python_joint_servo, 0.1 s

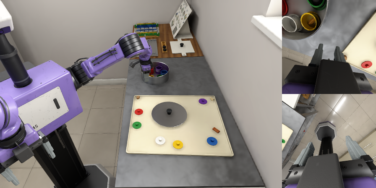R joints 148 39 64 106 97 115 -160, 401 -137 369, 0 0 -100, 0 -100 0, 94. L joints 126 26 -81 112 81 -62 -54, 111 652 97, -5 4 -100, 82 -57 -6, 35. Torso joints 781. Base. Camera 840 -132 857, -54 54 -64, 74 67 -6
right.servo_j([2.589, 0.683, 1.124, 1.852, 1.692, 2.005, -2.792])
right.gripper.move(0.094)
left.servo_j([2.199, 0.451, -1.413, 1.946, 1.409, -1.089, -0.950])
left.gripper.move(0.035)
torso.move(0.781)
base.move(0.000, 0.000, 0.000)

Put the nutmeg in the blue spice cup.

right.servo_j([2.588, 0.685, 1.124, 1.855, 1.692, 2.002, -2.789])
left.servo_j([2.161, 0.370, -1.366, 2.046, 1.442, -1.052, -0.769])
torso.move(0.782)
